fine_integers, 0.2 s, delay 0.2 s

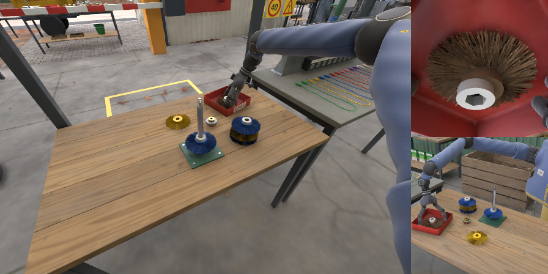R 1003 -161 27, 2 45 -89, -99 12 4, 147, tips 0 -86 176, 15 89 178, -15 78 178. Camera 140 -8 535, 73 -3 -68, -4 -100 0
100338,-16118,2658,-18315,20913,4719,14722,0,-8620,17586,1517,8911,17784,-1517,7792,17825

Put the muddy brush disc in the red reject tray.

100290,-16034,4701,-18329,20986,4839,12270,0,-6805,17955,1517,7790,18196,-1517,6813,18009
